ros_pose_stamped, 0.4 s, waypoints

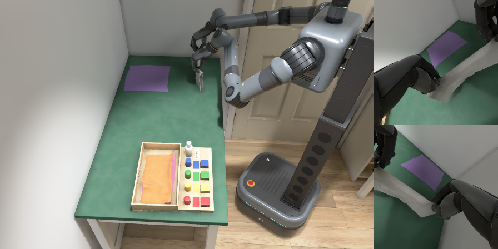R 701 -44 134, 0 0 -100, 80 60 0, 0, tips 18 46 120, 25 60 124, 6 61 124, -13 56 121. L 596 100 132, 0 1 -100, -81 -59 0, 0, tips 17 -46 121, 25 -59 125, 6 -56 124, -13 -52 121. Base. Camera -152 1176 1051, 42 -55 -72, -79 -61 0
right_pose: {position: {x: 0.7010, y: -0.0437, z: 0.1336}, orientation: {x: -0.447, y: -0.894, z: -0.001, w: 0.002}}
right_gripper: {position: 0.0000}
right_thumb: {thumb_x: 0.0176, thumb_y: 0.0456, thumb_z: 0.1201}
right_index: {index_x: 0.0247, index_y: 0.0602, index_z: 0.1239}
right_middle: {middle_x: 0.0056, middle_y: 0.0612, middle_z: 0.1241}
right_ring: {ring_x: -0.0133, ring_y: 0.0555, ring_z: 0.1213}
left_pose: {position: {x: 0.5958, y: 0.1002, z: 0.1320}, orientation: {x: -0.891, y: 0.454, z: 0.004, w: 0.004}}
left_gripper: {position: 0.0000}
left_thumb: {thumb_x: 0.0174, thumb_y: -0.0458, thumb_z: 0.1206}
left_index: {index_x: 0.0245, index_y: -0.0585, index_z: 0.1247}
left_middle: {middle_x: 0.0056, middle_y: -0.0559, middle_z: 0.1239}
left_ring: {ring_x: -0.0130, ring_y: -0.0515, ring_z: 0.1212}
base: {forward: 0.0000, left: 0.0000, turn_left: 0.000}

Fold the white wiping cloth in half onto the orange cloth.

right_pose: {position: {x: 0.7006, y: -0.0433, z: 0.1726}, orientation: {x: -0.447, y: -0.895, z: 0.000, w: 0.003}}
right_thumb: {thumb_x: 0.0207, thumb_y: 0.0679, thumb_z: 0.1079}
right_index: {index_x: 0.0238, index_y: 0.0437, index_z: 0.1176}
right_middle: {middle_x: 0.0056, middle_y: 0.0511, middle_z: 0.1199}
right_ring: {ring_x: -0.0135, ring_y: 0.0559, ring_z: 0.1213}
left_pose: {position: {x: 0.5969, y: 0.0998, z: 0.1725}, orientation: {x: -0.891, y: 0.455, z: 0.005, w: 0.004}}
left_thumb: {thumb_x: 0.0214, thumb_y: -0.0701, thumb_z: 0.1073}
left_index: {index_x: 0.0226, index_y: -0.0390, index_z: 0.1164}
left_middle: {middle_x: 0.0056, middle_y: -0.0472, middle_z: 0.1197}
left_ring: {ring_x: -0.0130, ring_y: -0.0514, ring_z: 0.1213}
